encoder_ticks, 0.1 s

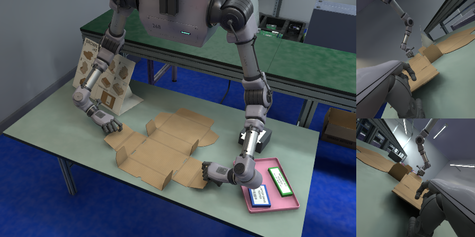R joints -22 28 79 96 -76 -118, 176 -269 23, 4 42 -90, 9 90 43, 28, tips 15 17 108, 24 76 109, 5 44 74, -11 40 66, -27 38 59. L joints -9 22 72 84 -89 -118, 226 253 22, -4 -42 -91, 9 90 -42, 28, tips 15 -17 108, 24 -76 110, 5 -43 74, -11 -40 66, -27 -38 59. Torso joints 657. Base. Camera 1083 508 1112, -69 -33 -65, -44 90 1
1803,2364,2949,3141,1181,706,28,15,17,108,24,76,109,5,44,74,-11,40,66,-27,38,59,1950,2300,2869,3000,1035,705,28,15,-17,108,24,-76,110,5,-43,74,-11,-40,66,-27,-38,59,657,0,0,2048

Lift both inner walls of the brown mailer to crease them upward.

1805,2361,2945,3142,1179,704,28,16,17,109,23,76,109,5,43,74,-11,40,66,-27,38,59,1949,2299,2869,3002,1034,704,28,16,-17,109,23,-76,110,5,-43,74,-11,-40,66,-27,-38,59,657,0,0,2048
